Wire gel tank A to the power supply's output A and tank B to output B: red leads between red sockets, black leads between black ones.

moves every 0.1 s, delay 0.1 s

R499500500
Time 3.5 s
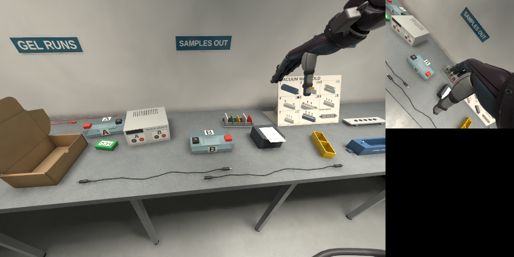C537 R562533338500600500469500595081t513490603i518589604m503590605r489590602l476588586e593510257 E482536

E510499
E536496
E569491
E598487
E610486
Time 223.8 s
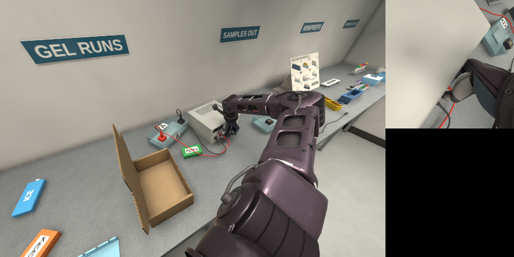C541 R541627379468590470569544557028t513519604i520560605m505560605r491534555l482533550e568551322 E450540

R514465496
R520457487
R523453479
R522455478
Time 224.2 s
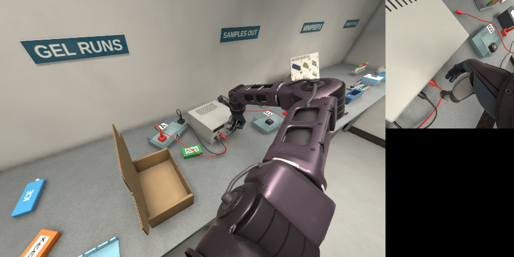C541 R547614377468590470569543557028t513519604i520560605m505560605r491534555l482533550e570542318 E450540

R514470484
R506487493
hold
R499500501
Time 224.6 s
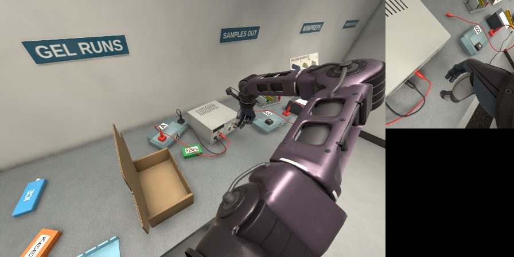C541 R552604372468590470569543558028t513519604i520560605m505560605r491534555l482533550e573531311 E450540

hold
hold
hold
hold
hold
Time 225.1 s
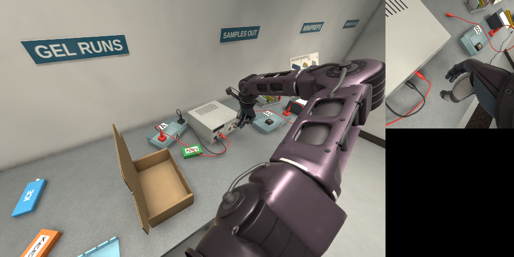C541 R552604372468590470569544557028t513519604i520560605m505560605r491534555l482533550e573531311 E450540

hold
hold
R498500499
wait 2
R499499500
hold
B500499499
B499493490
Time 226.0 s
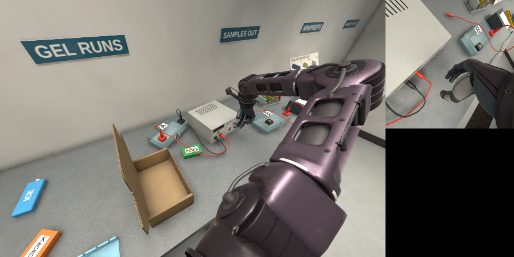C541 R552604372468590470569544557028t513519604i520560605m505560605r491534555l482533550e573532311 E450540

B496482473
B492470455
B489461442
B489458437
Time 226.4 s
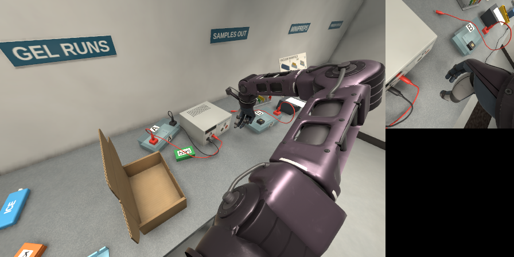C541 R553604373469590470570543557028t513519604i520560605m505560605r491534555l482533550e578532312 E450540

B489459439
B491466449
B494477465
B498490484
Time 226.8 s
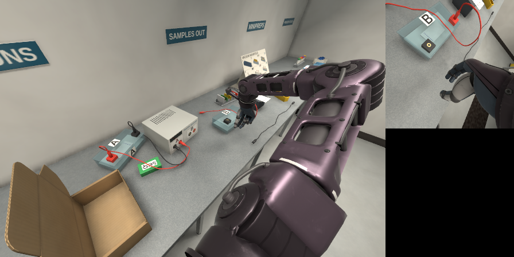C541 R552605372468590470569544557028t513519604i520560605m505560605r491534555l482533550e572531310 E450540

hold
hold
hold
hold
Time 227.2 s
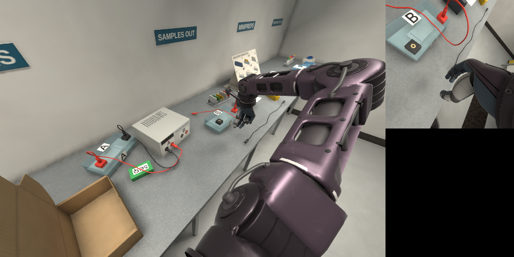C541 R552604372468590470569543558028t513519604i520560605m505560605r491534555l482533550e573531311 E450540

hold
hold
hold
R500500500501496500500t500499500i500501500m500501500
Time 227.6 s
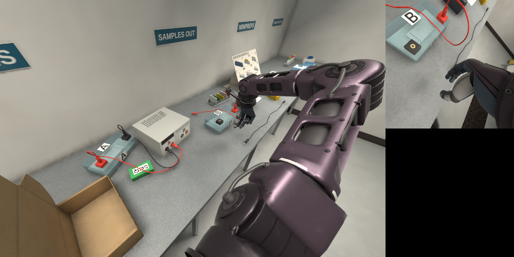C541 R552605372468590470569544557028t513519604i520560605m505560605r491534555l482533550e573532311 E450540

R503501501503492500500
R506502502505486500500m500501500
R507502502506482500500
R507502502506480500500
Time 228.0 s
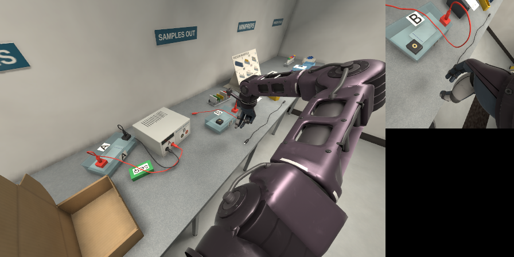C541 R553605373471591470564542565030t513518604i520561605m505560605r491534555l482533550e574531310 E450540

R507502502506479500500
R508502502507479500500
R508502502507479500500
R508502502507479500500
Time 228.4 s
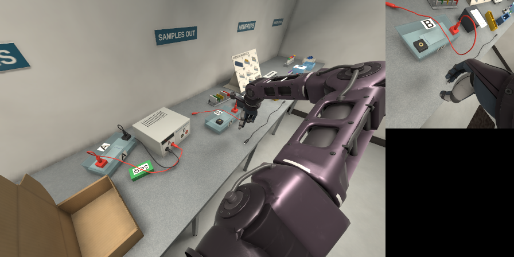C541 R557606374479593470544536582030t513518604i520561605m505561605r491534555l482533550e576531307 E450540

R508502502507479500500
R508502502507479500500
R508502502507479500500
R508503502507479500500
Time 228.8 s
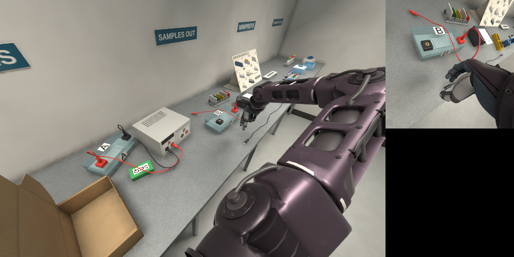C541 R560607375485595473522529593030t513518604i520561605m505561605r491534555l482533550e580533304 E450540

R508503502507479500500
R508503502506479500500
R508502502506479500500
R508503502506479500500
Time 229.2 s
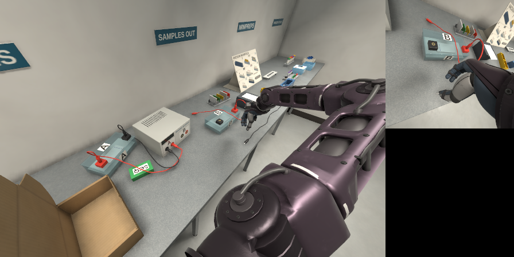C541 R564608376492598480493520598030t513518604i520561605m505561605r491534555l482533550e583537301 E450540

R508503502507479499500
R508504502507478499500
R508504502507478500500
R508505502506479500500
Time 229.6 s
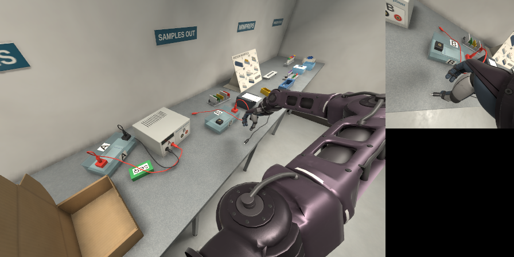C541 R567610378497599487466512593030t513518604i520561605m505561605r491534555l482533550e586543299 E450540

R508507502507479500500
R508511502507479499500
R507515502507479500500
R506525501505484500500
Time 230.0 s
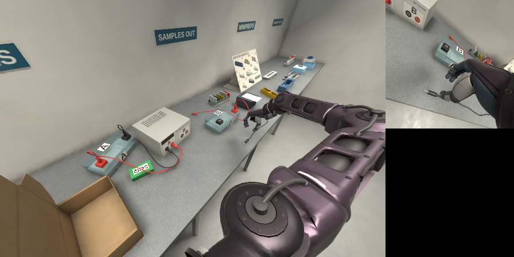C541 R571613379499600495442504581030t513518604i520561605m505561605r491534555l482533550e588552299 E450540

R504533500503489500500
R501533500501494499500
R500526500
R499514500
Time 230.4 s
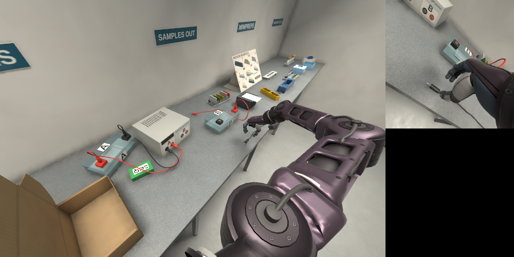C541 R573624379499600500429500571030t513518604i520561605m505561605r491534555l482533550e586560302 E450540

R499505499
hold
hold
hold
R497509498
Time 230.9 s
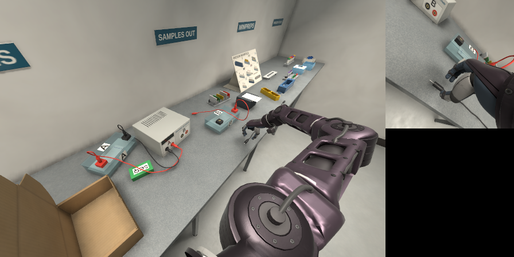C541 R573627379500600500429500570030t513518604i520561605m505561605r491534555l482533550e585561303 E450540

R496518498501501500500
R495523498
R497520499
R498512499
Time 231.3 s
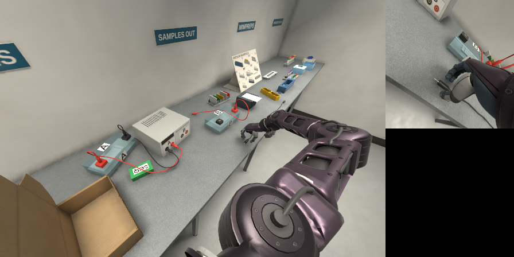C541 R572634379500600500429500571030t513518604i520561605m505561605r491534555l482533550e585563303 E450540

hold
hold
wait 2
R499501499t500504500i500496500m500496500
hold
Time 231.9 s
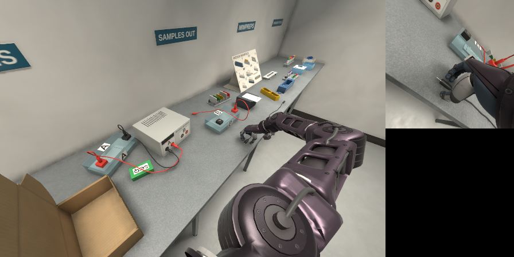C541 R572636379500600500429500571030t513518604i520561605m505561605r491534555l482533550e584565304 E450540

Ri500496500m500495500
Rt500504500i500496500m500495500
Ri500496500m500495500
Rt500504500i500496500m500495500
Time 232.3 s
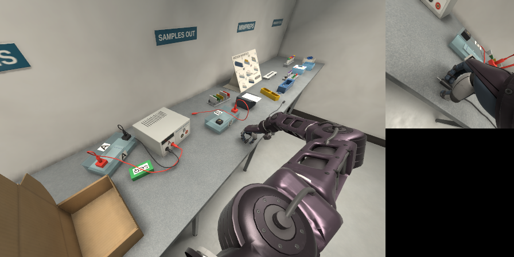C541 R572635379500600500429500571024t513519604i520556605m505555605r491534555l482533550e584565304 E450540

R498501500t500499500i500496500m500495500
Rt500499500i500496500m500495500
Ri500496500m500495500
Rt500501500i500496500m500495500
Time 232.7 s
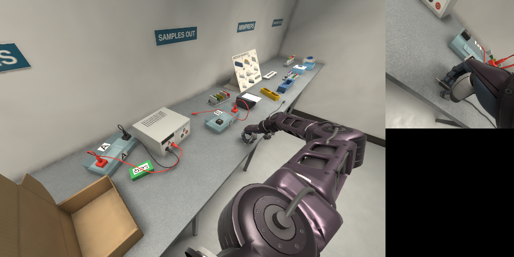C541 R572635379500600500429500571018t513519604i520551605m505549605r491534555l482533550e584565304 E450540

Rt500501500i500496500m500495500
Ri500495500m500496500
Ri500495500
Rt500504500i500499500
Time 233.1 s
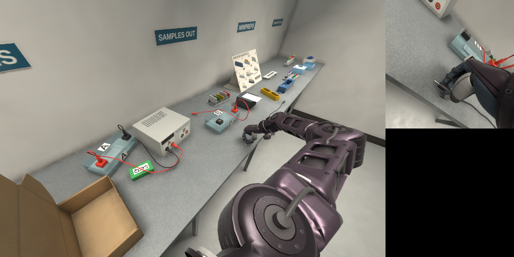C541 R572635379500600500429500571014t513518604i520546605m505543605r491534555l482533550e584565304 E450540

Rt500510499i499498499m499497499r500500499l500500499
Rt501515497i498496498m499494497r500500497l500500498
Rt501516497i499495498m499493497l501500498
Ri499495498l501500498
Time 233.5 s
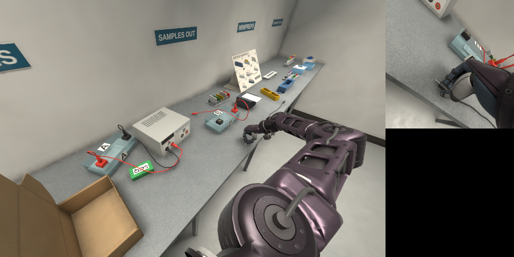C541 R572635379500600500429500571009t513521605i519543605m505542605r491534554l482533549e584565304 E450540

Rr500500498l501501498
Rm500493496r500500498
Rr500500498l500500498
hold
Rr500500498l500500498
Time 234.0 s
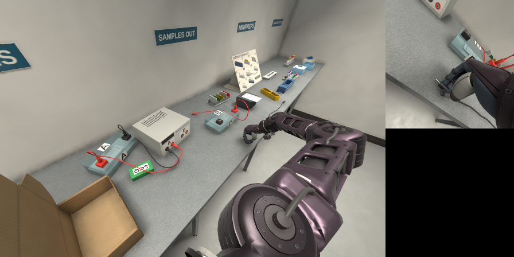C541 R572635379500600500429500571008t513521605i520543605m505541605r491534551l482534546e584565304 E450540

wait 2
Rt500514496r500501498l500501498
R498500499
R498494499
R498486499
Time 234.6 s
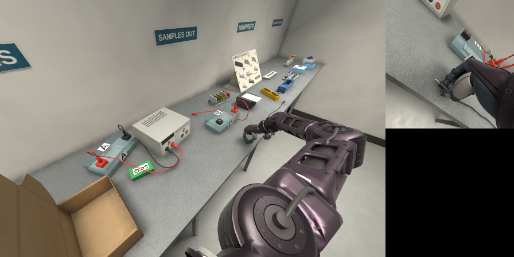C541 R572635379500600500429500571008t513521605i520543605m506541605r492534548l482534543e584565304 E450540

R499473499
R499466499r500501500
R499473499
hold
